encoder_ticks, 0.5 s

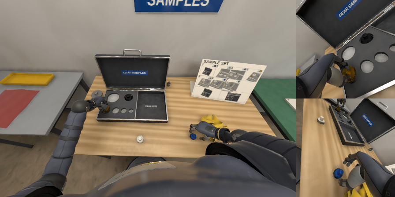R joints -53 19 34 131 67 -60 -52, 225 -342 61, 3 2 -100, 84 54 4, 48, tips 15 15 125, 24 78 125, 6 78 125, -10 40 66, -21 39 60. L joints 11 24 -17 106 21 -70 10, 533 208 79, 4 -1 -100, -97 23 -4, 13, tips 15 -33 124, 23 -60 125, 5 -61 125, -10 -43 56, -22 -42 51. Torso joints 801. Base. Head -13 54. Camera 121 -16 682, 57 -13 -81, -22 -98 0
1450,2268,2434,3534,2815,1361,1459,48,15,15,125,24,78,125,6,78,125,-10,40,66,-21,39,60,2177,2324,1858,3259,2291,1249,2157,13,15,-33,124,23,-60,125,5,-61,125,-10,-43,56,-22,-42,51,801,0,0,2048,1905,2668

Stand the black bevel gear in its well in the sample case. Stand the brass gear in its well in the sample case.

1448,2267,2434,3535,2815,1362,1458,48,15,16,125,24,78,125,6,78,125,-10,40,66,-21,39,59,2162,2316,1850,3231,2278,1288,2152,0,15,-59,114,21,-48,120,5,-45,116,-10,-44,56,-21,-42,52,801,0,0,2048,1906,2668
